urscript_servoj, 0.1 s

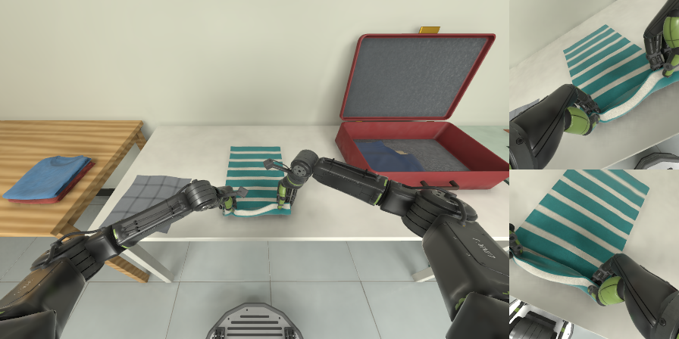R joints 63 32 -79 88 67 -74 61, 475 -92 47, -48 20 -85, 87 0 -50, 2, tips 14 41 123, 17 59 125, 3 56 125, -13 52 121, -28 54 109. L joints 41 35 -61 111 30 -76 67, 458 81 50, -11 -20 -97, -99 2 11, 0, tips 15 -45 122, 22 -58 126, 4 -57 125, -12 -51 122, -28 -53 109. Torso joints 415. Base. Head 0 46. Camera 104 0 625, 69 0 -72, 0 -100 0
servoj([1.1081, 0.5629, -1.3761, 1.5418, 1.1615, -1.2908, 1.0709]) # right
rq_move(251) # right
set_thumb([0.014, 0.041, 0.123]) # right
set_index([0.017, 0.059, 0.125]) # right
set_middle([0.003, 0.056, 0.125]) # right
set_ring([-0.013, 0.052, 0.121]) # right
set_little([-0.028, 0.054, 0.109]) # right
servoj([0.7100, 0.6089, -1.0663, 1.9303, 0.5157, -1.3194, 1.1661]) # left
rq_move(255) # left
set_thumb([0.015, -0.045, 0.122]) # left
set_index([0.022, -0.058, 0.126]) # left
set_middle([0.004, -0.057, 0.125]) # left
set_ring([-0.012, -0.051, 0.122]) # left
set_little([-0.028, -0.053, 0.109]) # left
set_torso([0.415])
set_base([0.000, 0.000, 0.0000])
set_head([0.0007, 0.8009])

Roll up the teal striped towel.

servoj([1.1185, 0.5500, -1.3688, 1.5149, 1.1935, -1.3126, 1.0515]) # right
rq_move(255) # right
set_thumb([0.020, 0.071, 0.107]) # right
set_index([0.020, 0.038, 0.117]) # right
set_middle([0.004, 0.046, 0.120]) # right
set_ring([-0.013, 0.051, 0.121]) # right
servoj([0.7651, 0.5754, -1.0435, 1.8441, 0.6661, -1.3742, 1.1067]) # left
set_thumb([0.020, -0.072, 0.107]) # left
set_index([0.019, -0.037, 0.117]) # left
set_middle([0.005, -0.046, 0.120]) # left
set_ring([-0.012, -0.051, 0.121]) # left
set_head([0.0007, 0.7991])
